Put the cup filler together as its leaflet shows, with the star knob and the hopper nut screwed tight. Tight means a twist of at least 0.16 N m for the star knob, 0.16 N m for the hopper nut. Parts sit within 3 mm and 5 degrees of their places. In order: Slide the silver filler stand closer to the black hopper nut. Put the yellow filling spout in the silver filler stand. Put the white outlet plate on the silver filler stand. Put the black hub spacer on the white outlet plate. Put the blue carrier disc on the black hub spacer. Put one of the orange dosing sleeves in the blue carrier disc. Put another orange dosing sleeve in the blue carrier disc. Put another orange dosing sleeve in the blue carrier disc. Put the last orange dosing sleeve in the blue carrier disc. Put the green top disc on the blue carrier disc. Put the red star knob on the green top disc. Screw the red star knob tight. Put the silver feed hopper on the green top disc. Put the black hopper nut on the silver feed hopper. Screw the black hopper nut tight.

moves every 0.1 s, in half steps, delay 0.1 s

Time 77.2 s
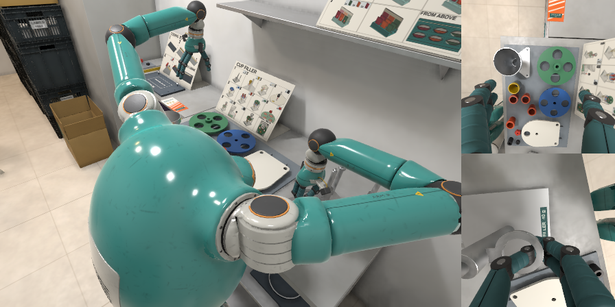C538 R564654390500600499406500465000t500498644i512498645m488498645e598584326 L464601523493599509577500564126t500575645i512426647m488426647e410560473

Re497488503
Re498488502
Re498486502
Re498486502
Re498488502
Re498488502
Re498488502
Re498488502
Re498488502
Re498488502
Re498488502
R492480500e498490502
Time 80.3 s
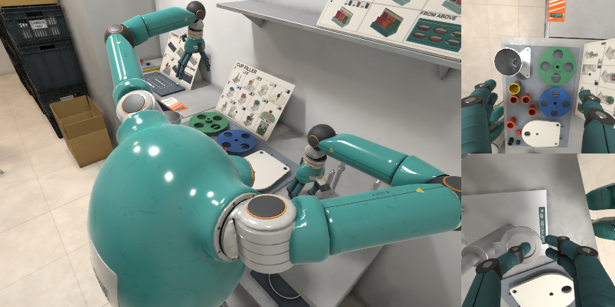C538 R562649390500600500407500464023t500479645i512519646m488519646e598580325 L463602523492599509577500564126t500575645i512426647m488426647e410560473

R500490500
hold
hold
hold
R500472500504500501500t500496500i500505500m500505500
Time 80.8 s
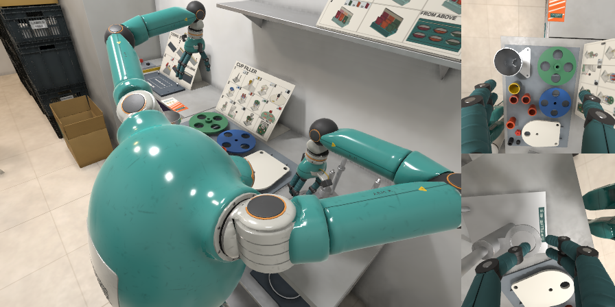C538 R562646390500600500407500464024t500479645i512520646m488520646e598579325 L463602523493599509577500564126t500575645i512426647m488426647e410560473

R505446497510500502500t500487500i500513500m500513500
R525430481515500505500t500479500i500521500m500521500
R545430461517500508500t500474500i500526500m500526500
R567444443519500508500t500472500i500528500m500528500
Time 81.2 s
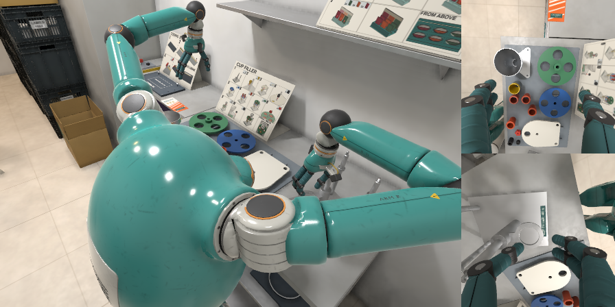C538 R566635387497600508407500464052t500465646i512533647m488534647e597574317 L463602523493599509577500564126t500575645i512426647m488426647e410560473

R579460435519498508500t500473500i500528500m500528500
R584468432517498508500t500475500i500528499m500528499
R586468433517498506500t500484500i500519499m500519499
R584468432517498506500
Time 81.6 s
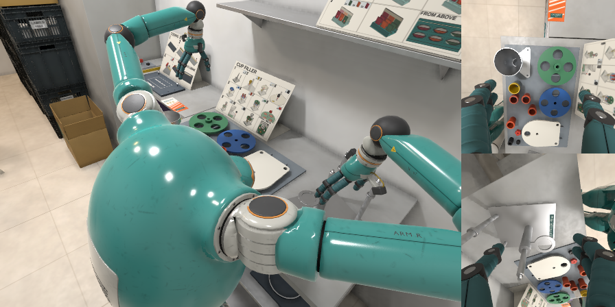C538 R585625372491597523407500463124t500430646i512571647m488571647e590572284 L463601523493599509577500564126t500575645i512426647m488426647e410560473

R584468432517498506500t500495499i500503500m500503500
R584468432517498506500
R579476437515498505500
R559498453515500505500t500499500
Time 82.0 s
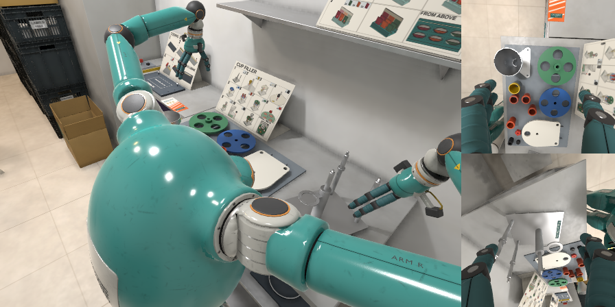C538 R601619359486593534407500462126t500425645i512574646m488574646e583570271 L463601523493599509577500564126t500575645i512426647m488426647e410560473

R533522472511500504500
R513520488506500501500
R505506497
hold
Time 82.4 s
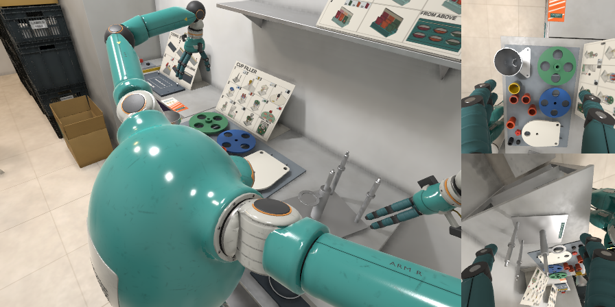C538 R607622354484590540408501462126t500425645i512574647m488574647e579570266 L463601523493599509577500564126t500575645i512426647m488426647e410560473

hold
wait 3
L496496489498498498500t500492500i500509500m500509500
L493502474498496498500t500488500i500512500m500512500
L490534459497494497500t500489500i500511500m500511500
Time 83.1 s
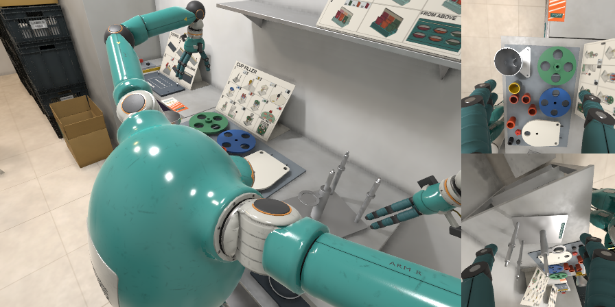C538 R607622354484590540407501462126t500425645i512574647m488574647e579570266 L463601522493599509576500565126t500574646i512428647m488428647e409560473

L489570446497492495500t500491499i500511499m500511499
L486586442497490495500t500493500i500511500m500511500
L484588441497490495500t500494500i500511500m500511500
L486588442495490497500t500494500i500512500m500512500
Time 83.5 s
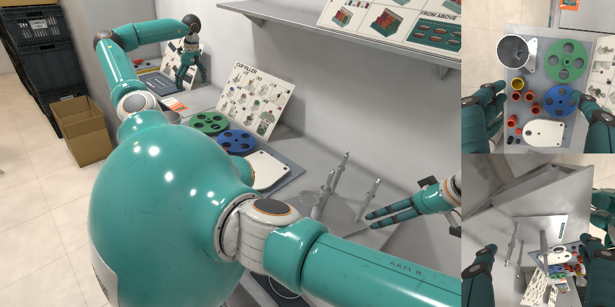C538 R607622354484590540408501462126t500425645i512574647m488574647e579570266 L460616510496600507572499570097t500559646i512445647m488445647e397566468

L488588440495490497500t500493500i500505500m500505500
L486590440495490495500t500493500i500505500m500505500
L486588440495492495500t500492500i500504500m500504500
L487586444497492495500t500499500i500501500m500501500
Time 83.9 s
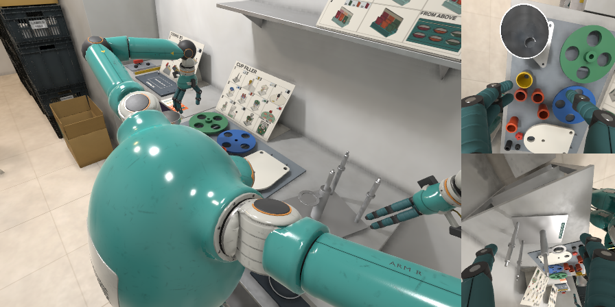C538 R607622354484590540407501462126t500425645i512574647m488574647e579570266 L458633498497600503567499574083t500553646i512452647m488452647e392568465

L488584450497492495500t500493500i500509500m500509500
L491572465497494497500t500499500i500501500m500501500
L496552483t500496500i500501500m500501500
L499528494498500500500t500492500i500505500m500505500
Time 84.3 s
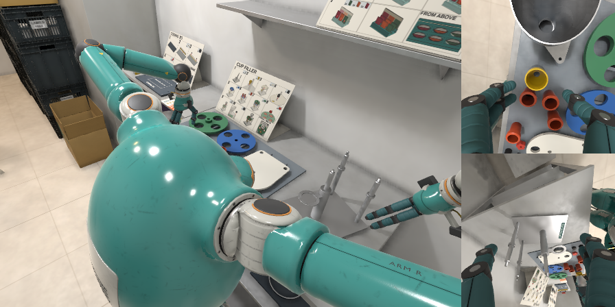C538 R607622354484590540407501462126t500425645i512574647m488574647e579570266 L456651488500600501563499578072t500547646i512458647m488458647e389569463

Lt500498500i500499500m500499500
hold
hold
hold
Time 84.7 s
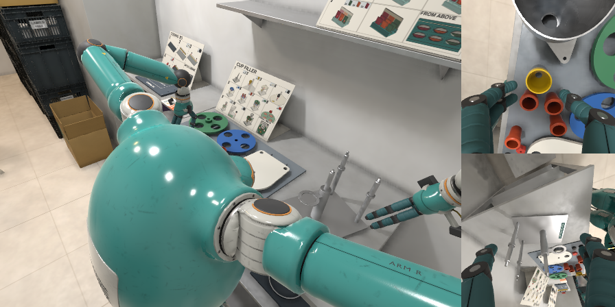C538 R607622354484590540407501462126t500425645i512574647m488574647e579570266 L455654487500600500563500578069t500544646i512458647m488458647e390570464

hold
Li500499500m500499500
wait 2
L499520504500498500500
L499538506
L499544506
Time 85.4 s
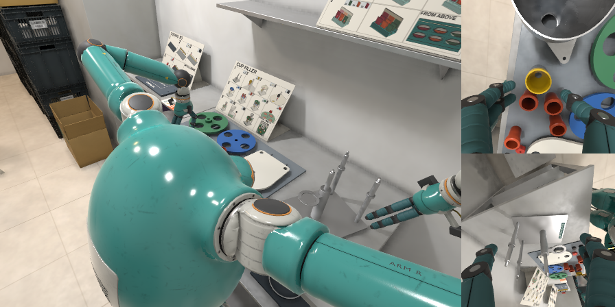C538 R607622354484590540407501462126t500425645i512574647m488574647e579570266 L455656488500600500562500578071t500545646i512456647m488456647e390570464

L499540504
L500536500
L498530498
L498518500
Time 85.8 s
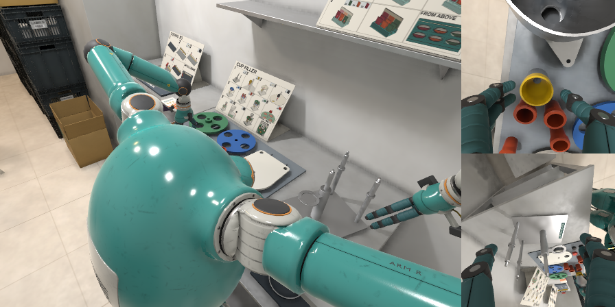C538 R607622354484590540407501462126t500425645i512574647m488574647e579570266 L455666488500600500562500579071t500545646i512456647m488456647e394570468

hold
L500500500
hold
Lt500496500i500504500m500504500
Lt500489500i500512500m500512500
Lt500488500
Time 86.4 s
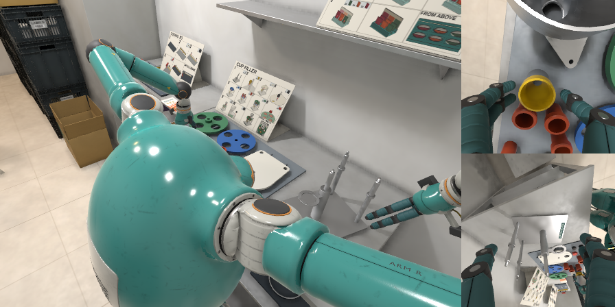C538 R607622354484590540407501462126t500425645i512574647m488574647e579570266 L455667488500600500562500579065t500541646i512460647m488460647e394570468

Lt500488500i500512500m500512500
Lt500498500i500501500m500501500
Lt500494498i500504499m500505499
Lt500488497i500508498m500509498
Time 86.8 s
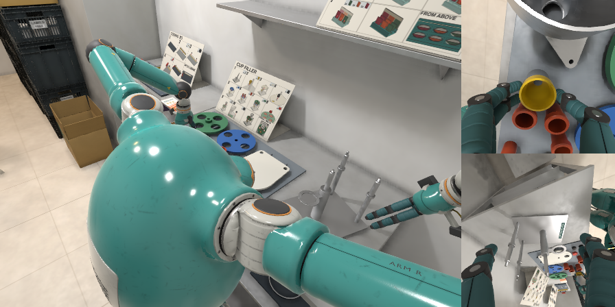C538 R607622354484590540407501462126t500425645i512574647m488574647e579570266 L455667488500600500562500579051t500534646i512467647m488466647e394570468

Lt500484495i500512497m500513497
hold
Lt500484496i500513497m500513497
Lt500485497i500513498
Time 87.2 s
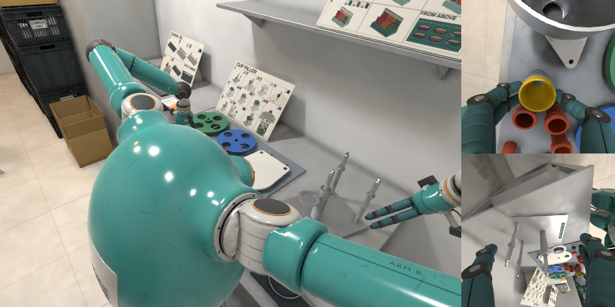C538 R607622354484590540407501462126t500425645i512574647m488574647e579570266 L455667488500600500562500579047t500532645i512468646m488467646e394570468

hold
hold
L500474500
L502446500
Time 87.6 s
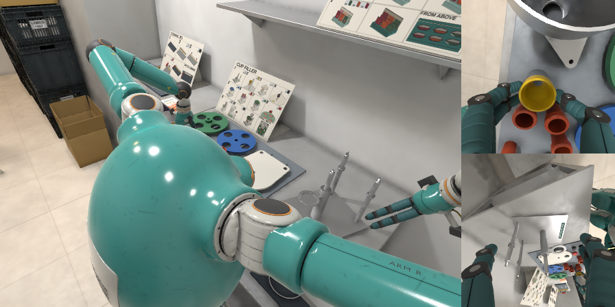C538 R607622354484590540407501462126t500425645i512574647m488574647e579570266 L455665488500600500562500579047t500533645i512468646m488468646e394570467

L508420493
L517408485500498500500
L542426464
L567456445500496500500
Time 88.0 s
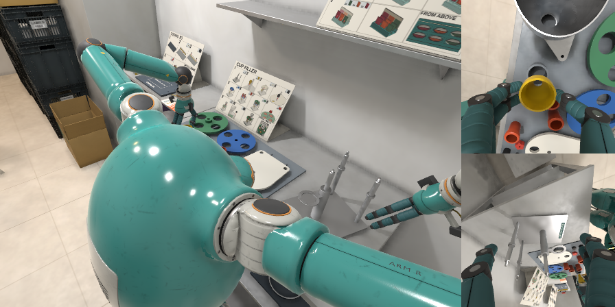C538 R607621354484590540407501462126t500425645i512574647m488574647e579570266 L460648484501600501561499579047t500533645i512468646m488468646e391569464

L582476434498496500500
L586482431498496500500
L585486428500496500500
L585488428500496500500e595478543
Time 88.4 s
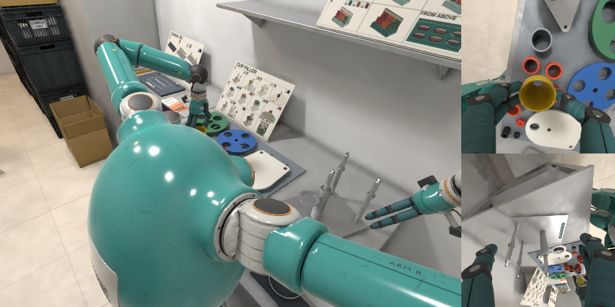C538 R607622354484590540407501462126t500425645i512574647m488574647e579570266 L478643469500600501559499581047t500533645i512468646m488468646e405567474

L585488430500496500500e603476536
L586486431500494500500e608480531
L585488428498494500500e612482522
L585486428498496498500e614482512
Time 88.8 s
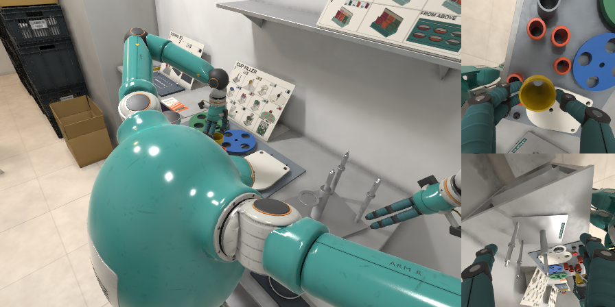C538 R607622354484590540407501462126t500425645i512574647m488574647e579570266 L494641456500600501556500583047t500533645i512468646m488468646e423563479

L585486430500496498500e614482502
L585488430498496500500e618484493
L587486429498496500500
L585488428500496500500
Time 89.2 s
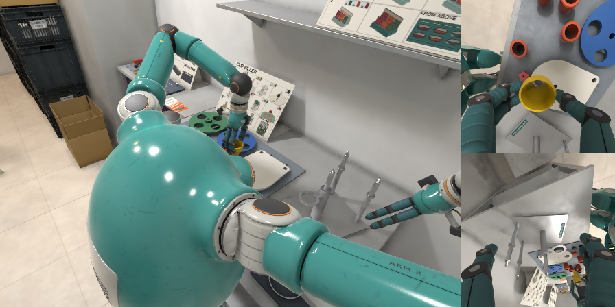C538 R607622354484590540407501462126t500425645i512574647m488574647e579570266 L514638438500600500553500585047t500533645i512468646m488468646e455559479

L585484430500496498500
L583486430498496498500
L585488430498496498500e594490451
L585486430500496498500
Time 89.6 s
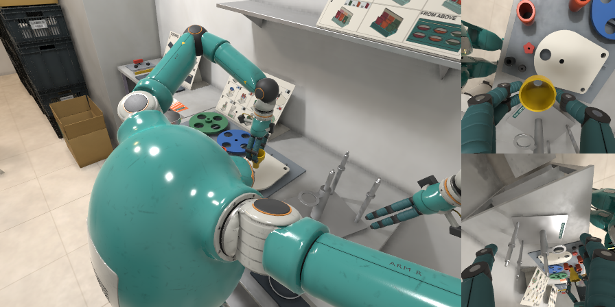C538 R607622354484590540407501462126t500425645i512574647m488574647e579570266 L533635423500600500550500586047t500533645i512468646m488468646e478557469

L585486430500496498500
L585488428500496500500
L585488430500496500500
L583486430498496498500
